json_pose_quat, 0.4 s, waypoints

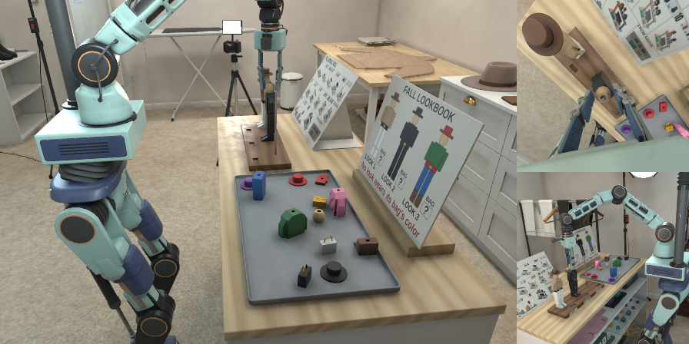R 511 333 233, 0 1 -100, 90 -44 0, 44. Base. Camera 319 -1039 586, 9 89 -45, 99 -11 -2
{"arm": {"position": [0.511, 0.333, 0.233], "rotation": [0.005, -0.849, -0.528, -0.004], "gripper": 0.044}, "base": [0.000, 0.000, 0.000]}

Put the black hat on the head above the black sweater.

{"arm": {"position": [0.511, 0.332, 0.241], "rotation": [0.005, -0.849, -0.528, -0.005]}}
